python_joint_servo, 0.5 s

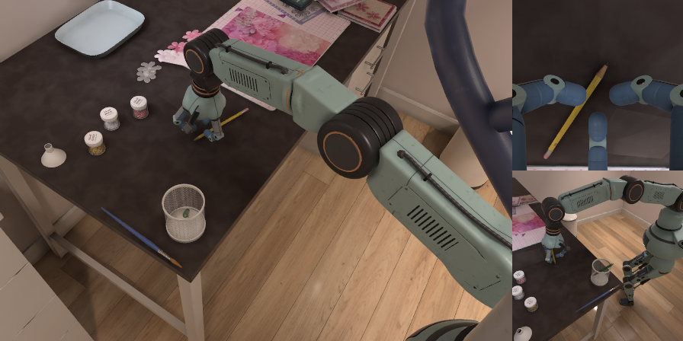R joints -33 66 32 -5 68 5, 597 401 882, 10 6 -99, 87 48 12, 24, tips 0 -20 132, 18 11 133, -17 10 132. Torso joints 264. Camera -98 486 1685, 56 -19 -81, -22 -97 8
arm.servo_j([-0.579, 1.147, 0.557, -0.093, 1.195, 0.091])
arm.gripper.move(0.024)
arm.move_thumb(0.000, -0.020, 0.132)
arm.move_index(0.018, 0.011, 0.133)
arm.move_middle(-0.017, 0.010, 0.132)
torso.move(0.264)

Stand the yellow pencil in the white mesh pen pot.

arm.servo_j([-0.580, 1.166, 0.535, -0.096, 1.198, 0.093])
arm.move_index(0.018, 0.010, 0.133)
